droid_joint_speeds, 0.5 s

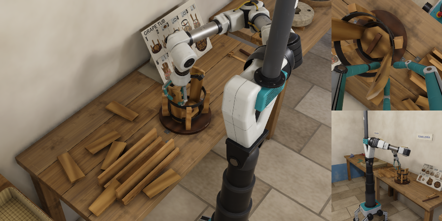R joints 70 48 -86 119 -121 91 155, 428 -162 187, 20 -13 -97, -10 98 -15, 34, tips 0 -23 200, 20 12 200, -20 12 199. Torso joints 522. Base. Camera -389 896 1459, 45 -54 -71, -77 -64 0

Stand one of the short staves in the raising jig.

[0.17, -0.17, 0.07, 0.18, 0.25, 0.17, -0.04, 0.59, 0.000, -0.044, 0.000, 0.037, 0.020, -0.001, -0.037, 0.020, 0.001, 0.001, 0.000, 0.000, 0.000]
